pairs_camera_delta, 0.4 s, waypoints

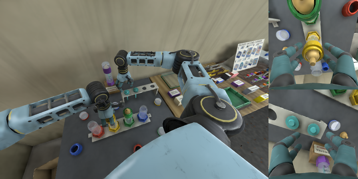R -66 -22 642, 0 65 76, -78 48 -41, 67, tips 19 -42 131, 19 41 131, -19 41 131, -19 -42 131. L -134 157 495, 0 66 75, 18 74 -65, 54, tips 18 35 130, 19 -35 131, -19 -35 131, -19 35 131. Base. Camera 630, 0 -65 -76

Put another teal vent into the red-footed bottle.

R: position x=+0 y=+0 z=+0 grip=+1 thumb thumb_x=+0 thumb_y=+0 thumb_z=+0 index index_x=+0 index_y=+1 index_z=+1 middle middle_x=+0 middle_y=+0 middle_z=+0 ring ring_x=+0 ring_y=-1 ring_z=+0 | L: position x=+0 y=+0 z=+0 rotation rx=+0.4 ry=-36.8 rz=-42.6 grip=+1 thumb thumb_x=+0 thumb_y=+0 thumb_z=+0 index index_x=+0 index_y=-1 index_z=+0 middle middle_x=+0 middle_y=-1 middle_z=+0 ring ring_x=+0 ring_y=+0 ring_z=+0 | base forward=+0 left=+0 turn_left=+0.0
